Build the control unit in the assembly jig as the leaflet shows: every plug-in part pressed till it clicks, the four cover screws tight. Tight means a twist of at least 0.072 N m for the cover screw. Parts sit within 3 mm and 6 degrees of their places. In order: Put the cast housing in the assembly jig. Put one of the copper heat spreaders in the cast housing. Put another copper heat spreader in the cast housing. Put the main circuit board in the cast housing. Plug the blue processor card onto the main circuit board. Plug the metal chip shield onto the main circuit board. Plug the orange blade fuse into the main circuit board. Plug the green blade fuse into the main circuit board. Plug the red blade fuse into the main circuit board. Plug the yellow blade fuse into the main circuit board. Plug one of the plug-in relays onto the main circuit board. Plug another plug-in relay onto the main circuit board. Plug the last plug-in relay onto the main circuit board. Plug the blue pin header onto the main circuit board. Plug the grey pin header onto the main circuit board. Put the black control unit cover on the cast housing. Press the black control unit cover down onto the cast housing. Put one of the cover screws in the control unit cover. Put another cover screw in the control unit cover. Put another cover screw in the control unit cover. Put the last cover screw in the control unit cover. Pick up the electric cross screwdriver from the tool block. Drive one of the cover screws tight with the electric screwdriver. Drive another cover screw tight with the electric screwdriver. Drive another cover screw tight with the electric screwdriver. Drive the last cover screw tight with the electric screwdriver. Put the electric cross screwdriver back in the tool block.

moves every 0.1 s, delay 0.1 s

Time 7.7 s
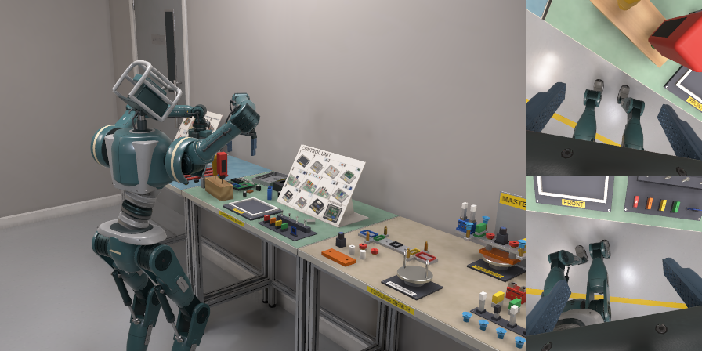C516 R477640810500600499584500446110e485589736 L426666897501600500584499445110e350612901

hold
L500491500
L500477500
L500474500
L500481500
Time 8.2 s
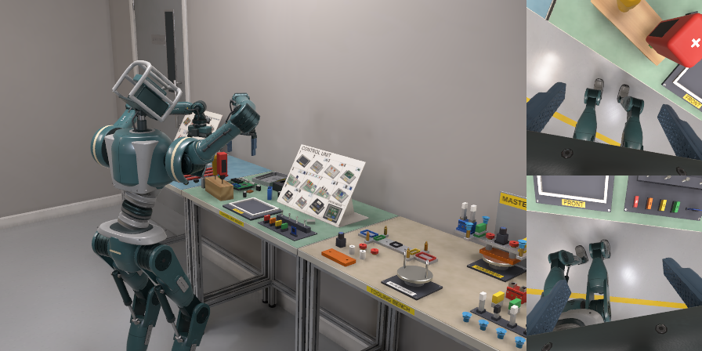C516 R477640810500600499584500446110e485589736 L426659897501600500584499445110e350610901

L500490500
hold
hold
hold
B502501497
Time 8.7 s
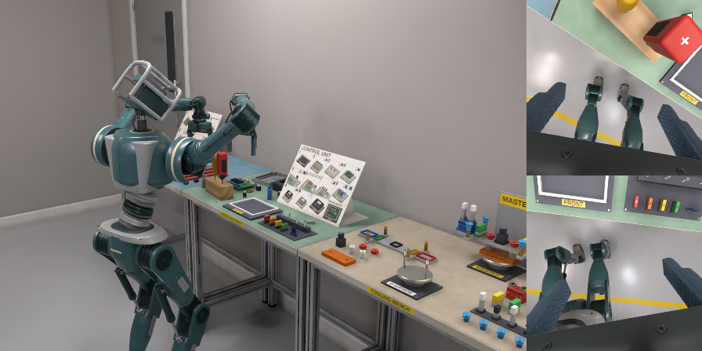C516 R477640810500600499584500446110e485589736 L426656897501600500584499445110e351608900

B506504489
B512509477
B518513466
B524517456
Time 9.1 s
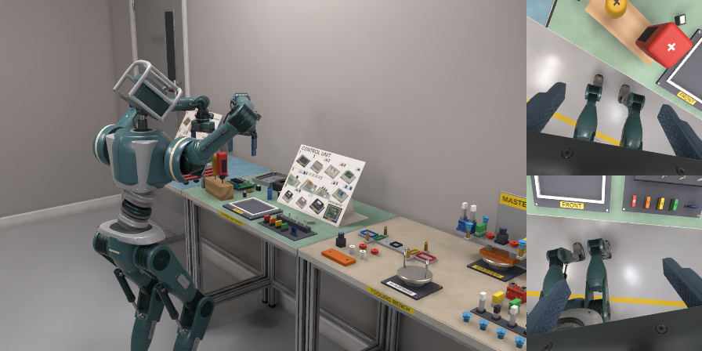C516 R478640809500600499580500440110e481589735 L432656899501600500580500440110e358608907

B529520446
B534522438
B537524433
B539526428
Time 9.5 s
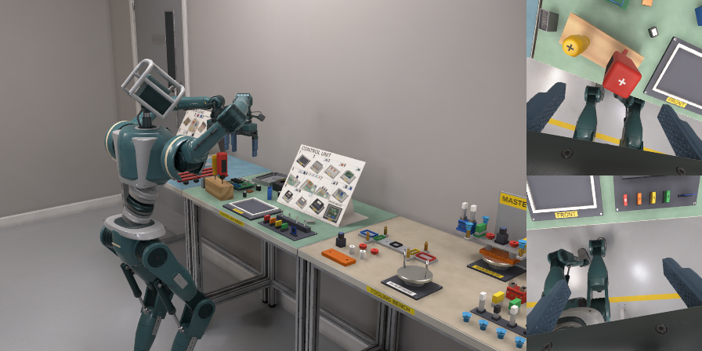C516 R480640808500600500570500429110e473589734 L449656904501600500570500428110e373608921

B541527424
B543527423
B542527424
B541526425
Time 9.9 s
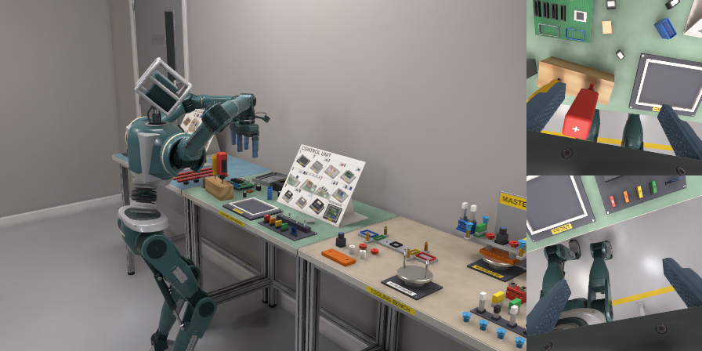C516 R484640805500600500549500413110e457589735 L479656906500600500549500413110e414608943

B539525429
B536523435
B531521442
B527518449
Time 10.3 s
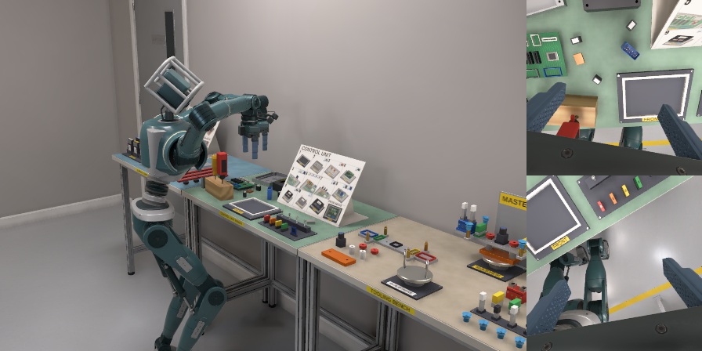C516 R486640802499600500531500405110e445589739 L502656901500600500530500405110e445608951

B522515459
B516512470
B510508481
B504503491
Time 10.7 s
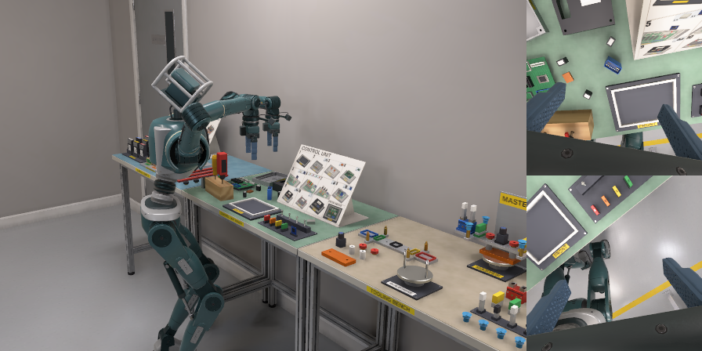C516 R487640800499600500521500402110e440589742 L512656898500600500520500402110e461608953

hold
hold
hold
hold
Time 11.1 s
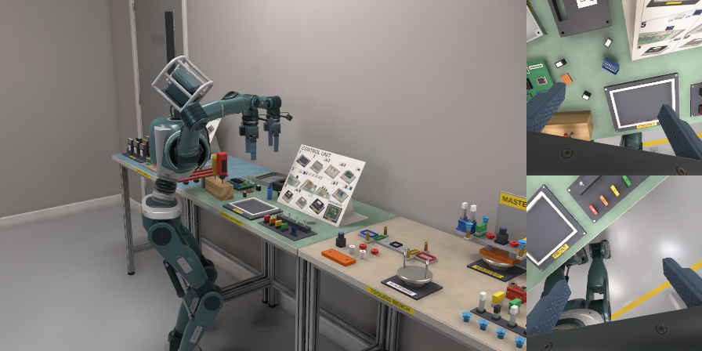C516 R487640800499600500521500402110e440589742 L512656897501600500520500402110e461608953

hold
hold
L503512516500496500460
L506525533500492500460
L507534544500490500460
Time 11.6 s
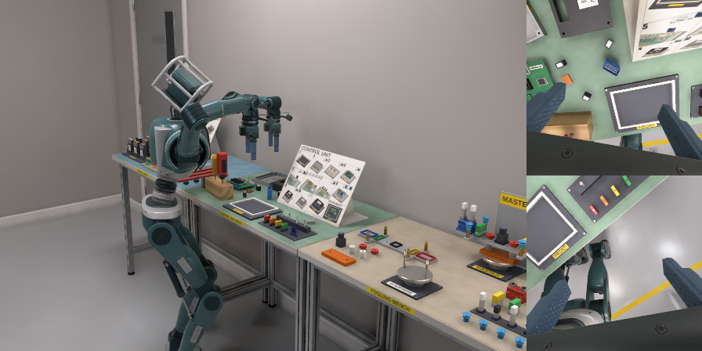C516 R487640800499600500521500402110e440589742 L513659902501600500524500403103e460611957

L508537547500490500460
L508538549500490500460
L509537550500489500460
L509538550500490500460e489516516
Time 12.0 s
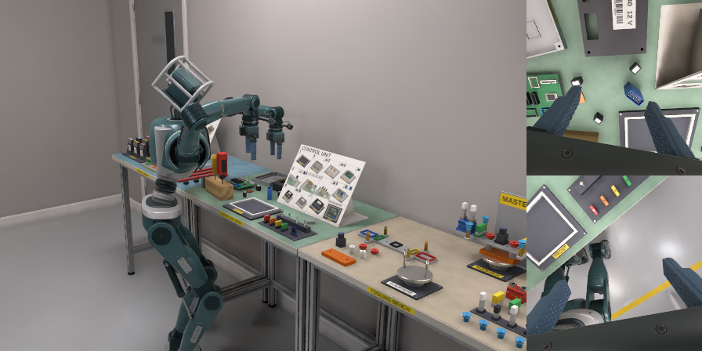C516 R487640800499600500521500402110e440589742 L517675923500600499539499408067e454620967

L508538549500491500460
L508538549500490500466
L508538549500490500500
L509538549501489500500
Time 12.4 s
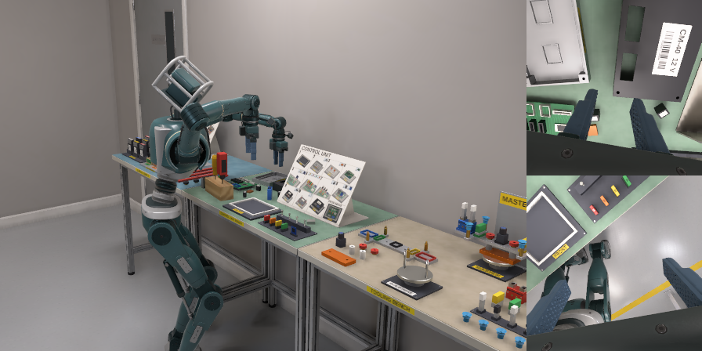C516 R487640800499600500521500402110e440589742 L521692945500600499553499415031e451628972

L508536546501489500500
L505528531500493499500
L503518515500497499500
L501508505
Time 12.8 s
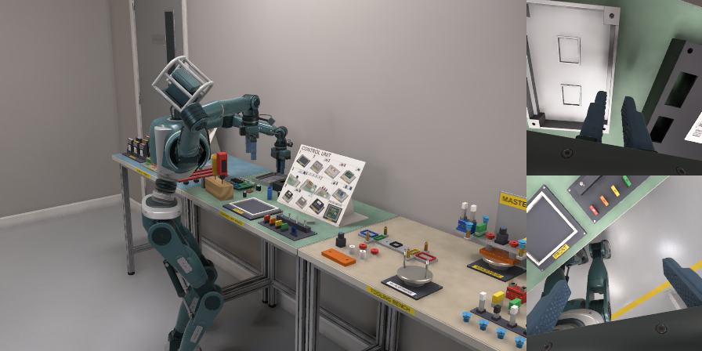C516 R487640800499600500521500402110e440589742 L523705961500600499563499422020e451634973

hold
hold
hold
hold
B501498503
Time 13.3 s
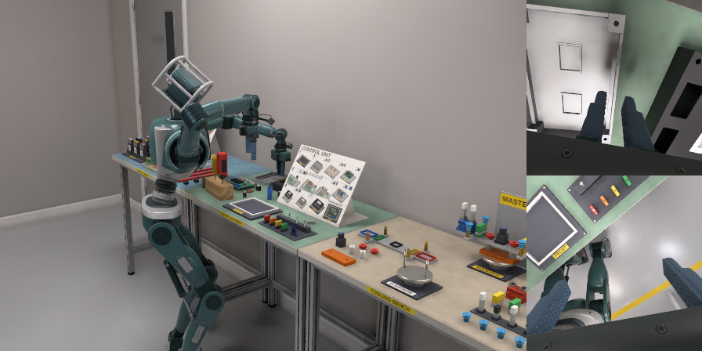C516 R487640800499600500521500402110e440589742 L524707962500600499563499423020e451635973

B505491509
B511483518
B516476526
L502500499 B518473529
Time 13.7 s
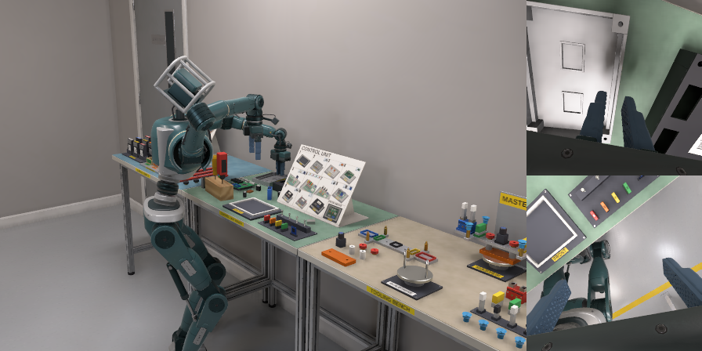C516 R495640799499600500525500403110e451589739 L523707963501600499567499426020e450635970

B517474528
B514478524
B510485516
B504494507
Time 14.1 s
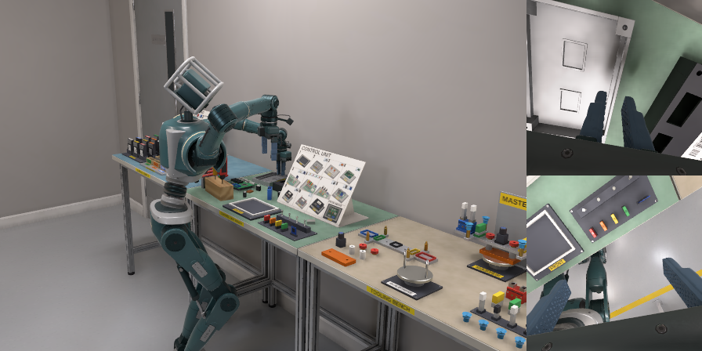C516 R507641797499600500532500405110e467589734 L524707963500600500572499431020e450635965

hold
hold
hold
hold
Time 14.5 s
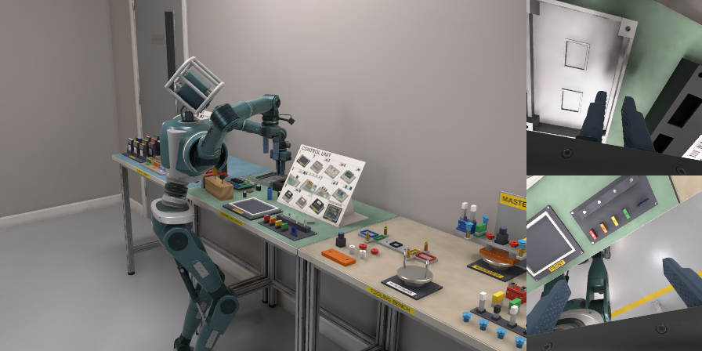C516 R507640798499600500533500405110e467589735 L524707963501600499572499431020e450635965

hold
hold
L500511498
L501520496501500500500
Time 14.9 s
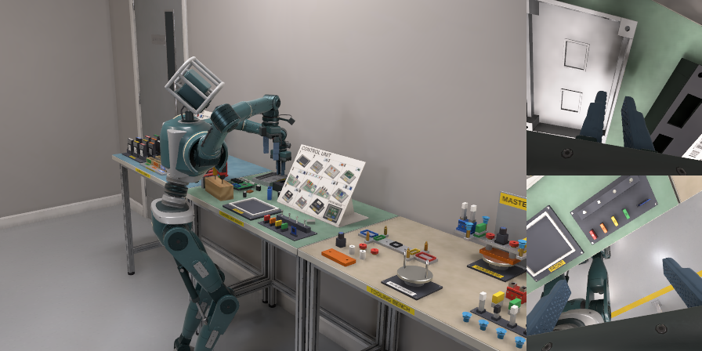C516 R507640798499600500533500405110e468589735 L524709963501600499572499431020e450636965

L501520497
L500514499
L499508500
hold
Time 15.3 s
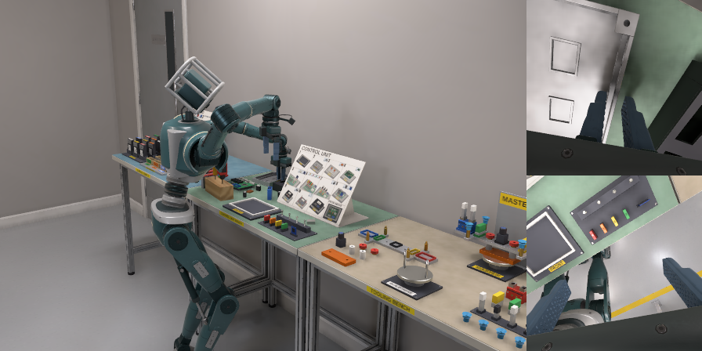C516 R507640798499600500533500405110e468589735 L524716962500600500572500431020e452639964

hold
L500500500500500500480
hold
hold
hold
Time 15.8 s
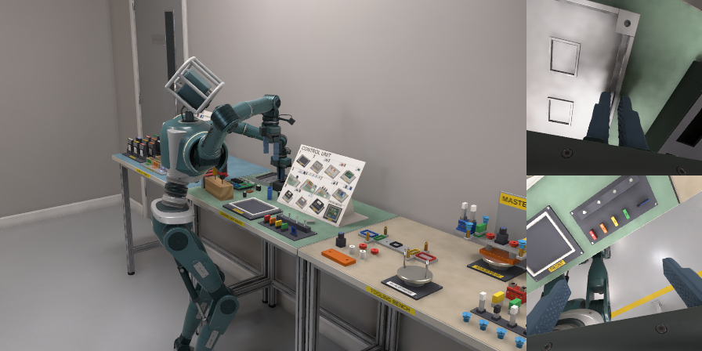C516 R507640798499600500533500405110e468589735 L524716962501600500572500431004e452639964

hold
hold
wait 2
L500490500
L500480499500501500500
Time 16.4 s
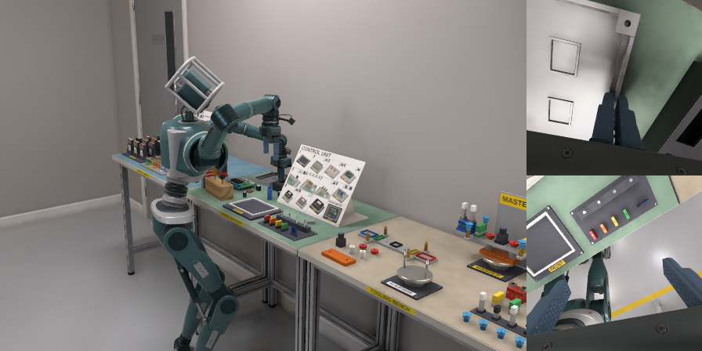C516 R507640798499600500533500405110e468589735 L524715962501600500572500431004e451639964

L496473490500506500500
L490472478500512501500
L483472462501520501500
L476474449501526501500
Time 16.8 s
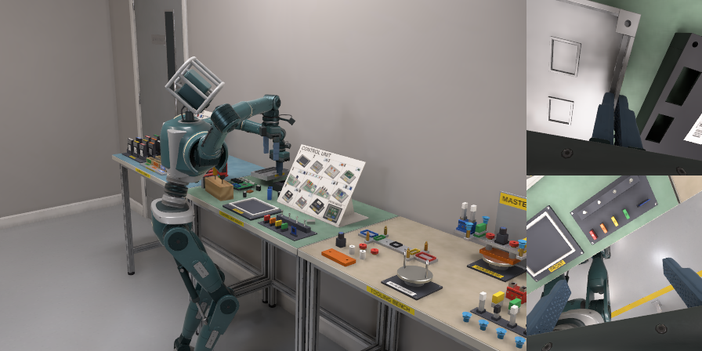C516 R507640798499600499533500405110e468589735 L520703952501600500559499419004e447633967

L472479443501526501500
L472483442500525501500e496487501
L471486441500523501500e503488497
L470488440501522501500e508489494
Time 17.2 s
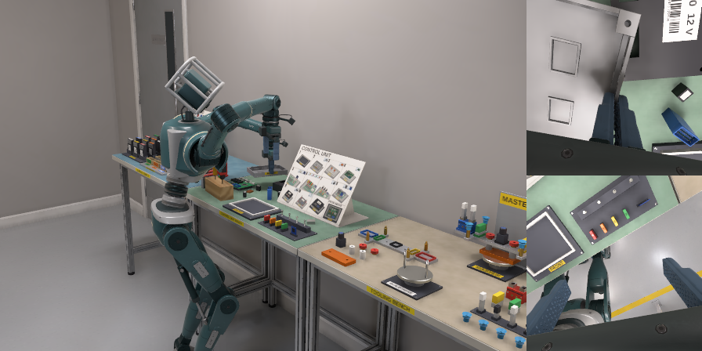C516 R507640798499600499533500405110e468589735 L507696927501600500524500403004e445628968

L470491440501521501500
L471493439500521501500
L471495439500521500500
L471497439501522500500
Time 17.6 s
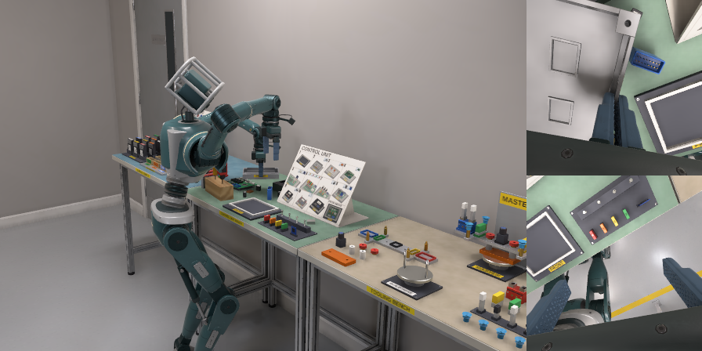C516 R507640798499600499533500405110e468589735 L496693904501600500496500400004e450625964

L472500438501523500500e536493468
L473504437500524500500
L476509438500527500500
L478515438501530500500
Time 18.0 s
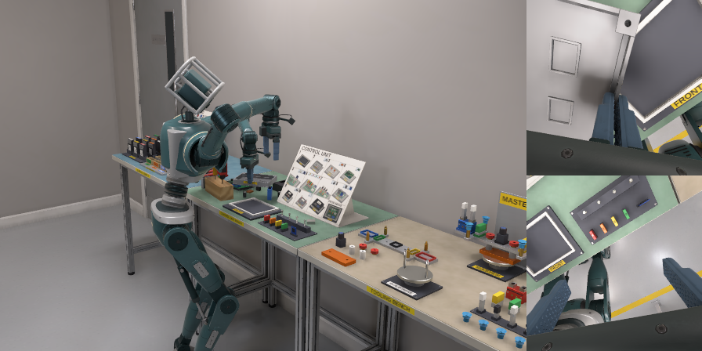C516 R507640798499600499533500405110e468589735 L482695874501600501456501410004e469624946

L483522440501532500500
L487528446500532500500
L493526464500523499500
L497519482500512499500
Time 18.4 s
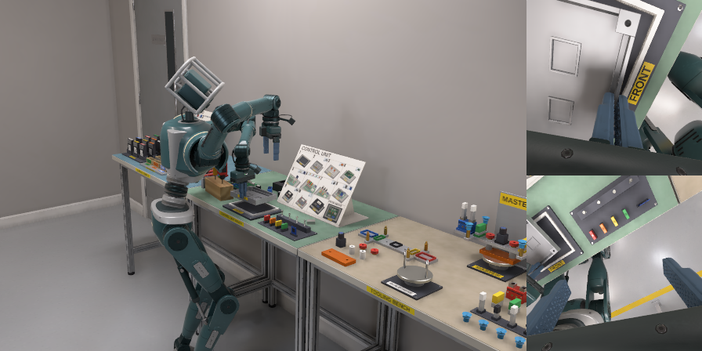C516 R507640798499600499533500405110e468589735 L476706851501600501422501438004e481632924

L500509494
hold
hold
L500499500501500499500
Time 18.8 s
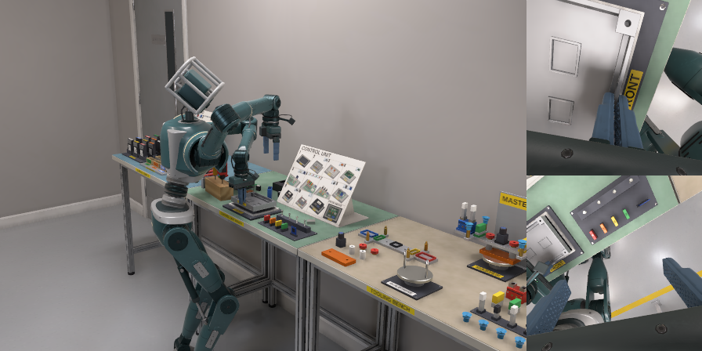C516 R507640798499600500533500405110e468589735 L476709850501600500420501440004e482634922

hold
hold
L501500501501500498500
L500502501
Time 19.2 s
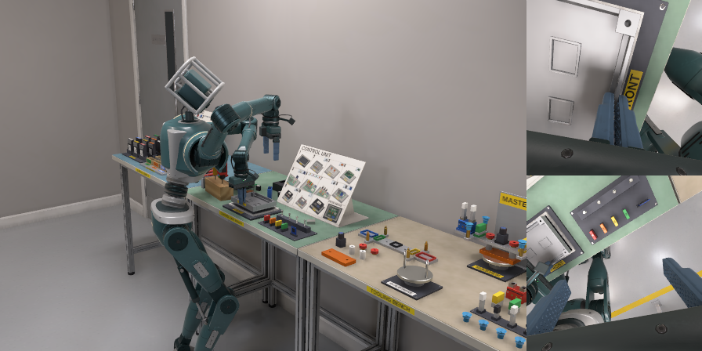C516 R507640798499600500533500405110e468589735 L476709850502600501420502440004e482633922

L500503500501499498500
L500504500
L500504500
L500504500
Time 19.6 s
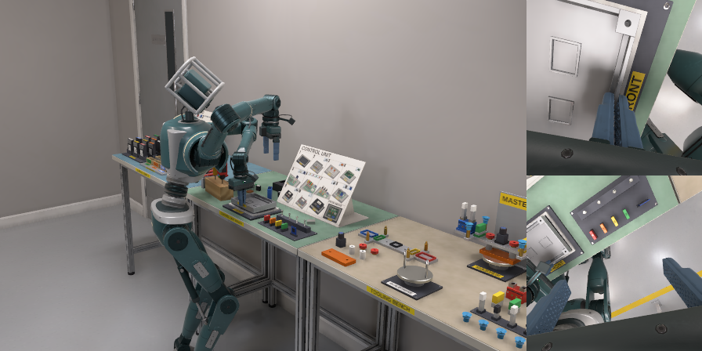C516 R507640798499600500533500405110e468589735 L476711850503600501420503440004e482634921

L500505500
L500505500
L500505500
L501506500
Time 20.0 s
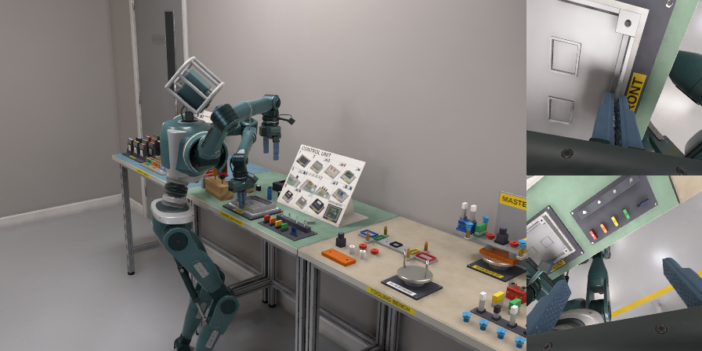C516 R507640798499600500533500405110e468589735 L476713850503600501420503440004e482636921

L501506500
L500499500
hold
hold
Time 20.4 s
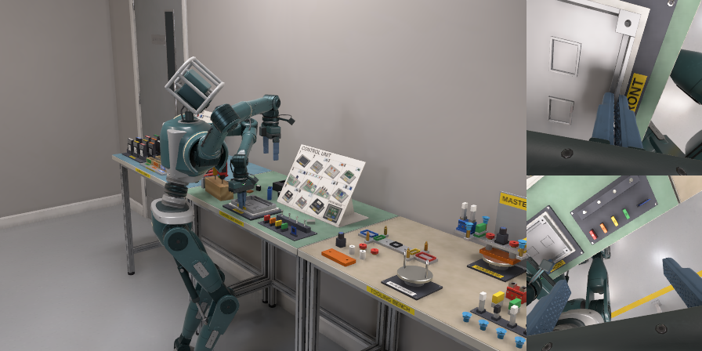C516 R507641798499600500533500405110e468589735 L476713850503600502420503440004e482636921

hold
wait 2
L500500500500500500510
L501500500500500500506
hold
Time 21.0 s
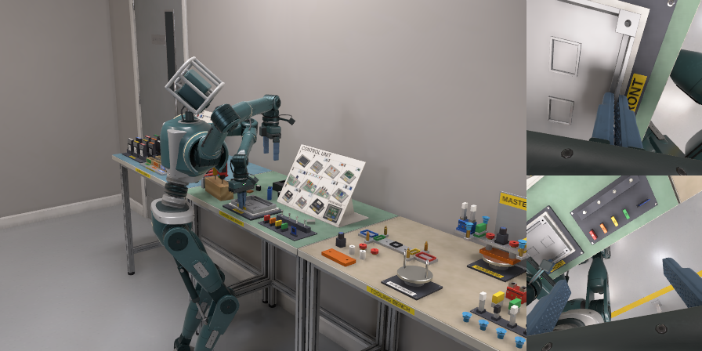C516 R507640798499600500533500405110e468589735 L476713850503600502420503440012e483636921

hold
L499497500
L499489500
L500483503500497500537
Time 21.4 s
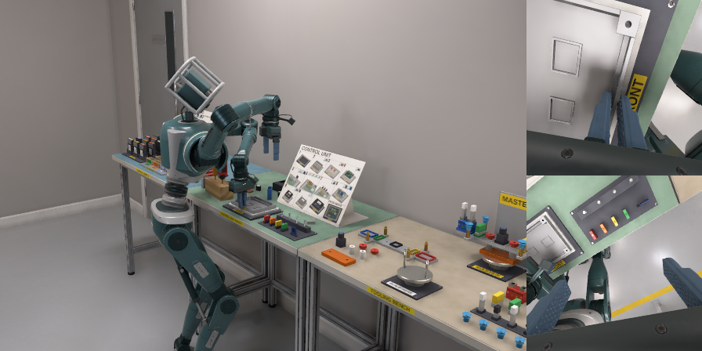C516 R507640798499600500533500405110e468589735 L476713850503600502420503440009e482635921

L502485511499487500500
L504490520499476500500
L506495529500465500500
L506498535500457501500
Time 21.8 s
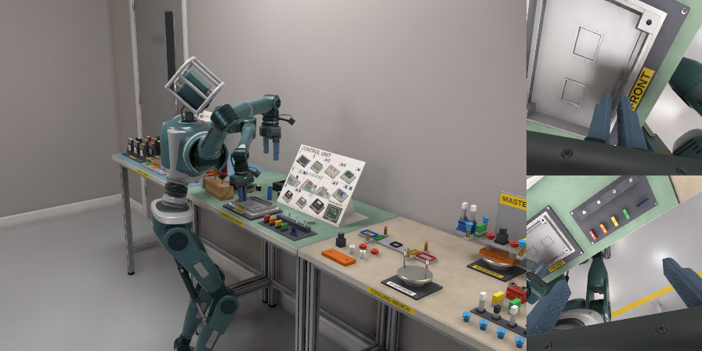C516 R507640798499600500533500405110e468589735 L477706856503600501438503421009e479632930

L506500539499454501500
L506501540499454500500
L507501541500454500500
L507501541500454500500
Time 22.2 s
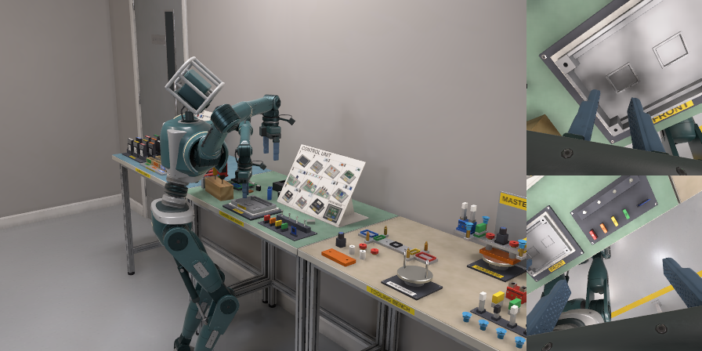C516 R507640798499600500533500405110e468589735 L480706873501600501503501400043e469633947

L506501541500454500500e471500533
L505501541500454500500e470499530
L505501540500454500500e469499528
L504502540500454500500e469501524
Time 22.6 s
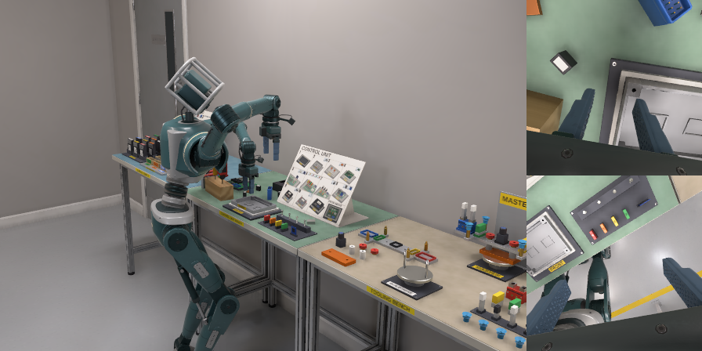C516 R507640798499600500533500405110e467590735 L483707889500600501561501421046e459633958

L503502539500454500500e467501524
L501502537500454500500
L500503536500454499500
L499503535500454499500
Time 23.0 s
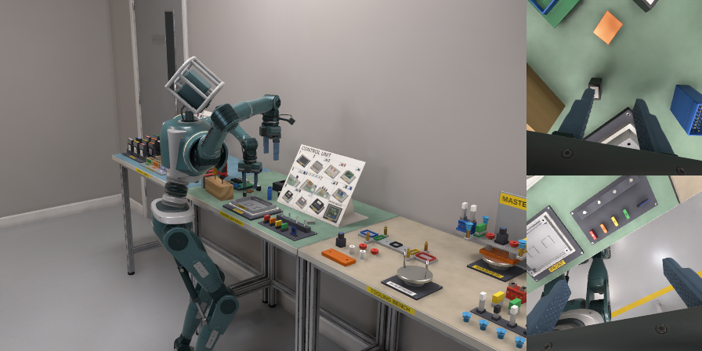C516 R507640798499600500533500405110e468589734 L484708909500600499599500488046e441634970

L497503532500454500500
L497505528500458500500
L498507520501470500500e485501505
L498507511501482500500
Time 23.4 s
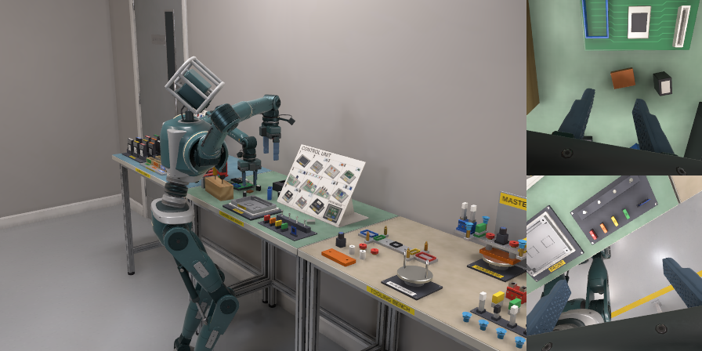C516 R507640798499600500533500405110e468589735 L483710922501600499586500551046e431636974

L499504505
L500501501
L500500500500500500500
hold
L501502500500497500500
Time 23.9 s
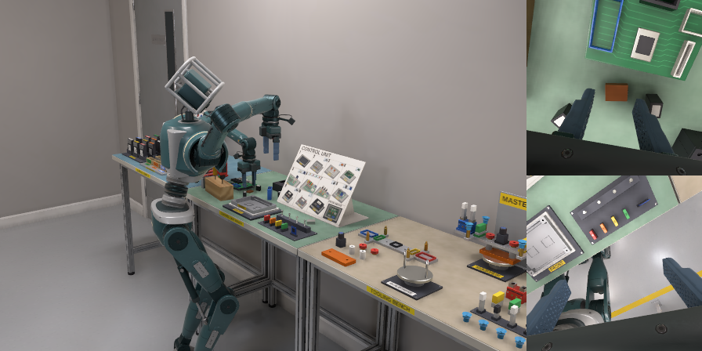C516 R507640798499600500533500405110e468589735 L483711924501600500580500560046e430636974

L502510500500487500500
L503517501500481500500
L502517501500487500500
L500512500500496500474
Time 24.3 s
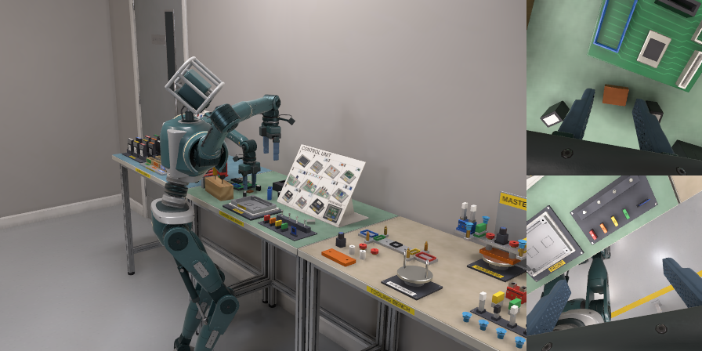C516 R507640798499600500533500405110e468589735 L483715924501600500569500572046e431638974

L499506500
L500502500
L500500500
hold
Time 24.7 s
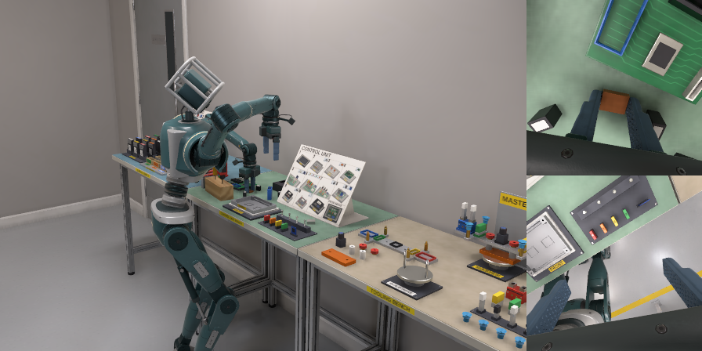C516 R507640798499600500533500405110e468589735 L483718924500600500567500575030e432640974

hold
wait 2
L500494500
L500488498500501500500
L502482488500509499500
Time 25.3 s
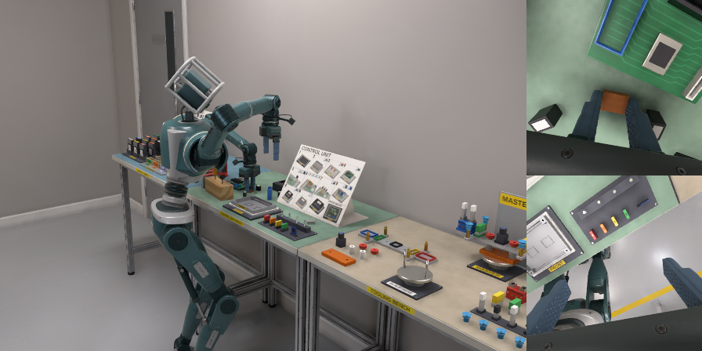C516 R507640798499600500533500405110e468589735 L483717924501600500567500574029e431639974

Re500500501 L506479475500520500500e520489493
L509480456501533500500e539487484
L511483442501543500500
L510488435500546500500
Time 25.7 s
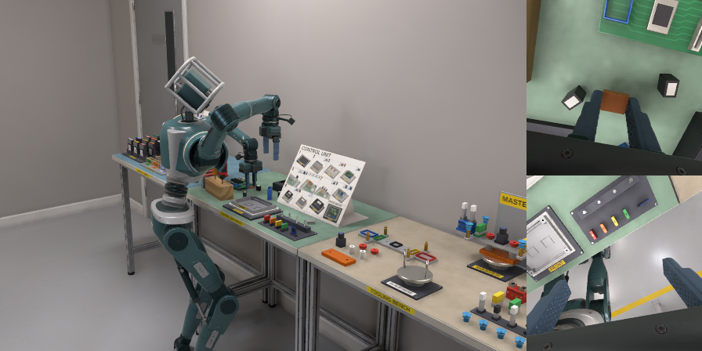C516 R507640798499600499533500405110e467589735 L486708910501600500590499544029e447634967

L509493433499546501500
L509497433499545500500
L509499433500544500500e547500448
L510502433500545500500e542501443
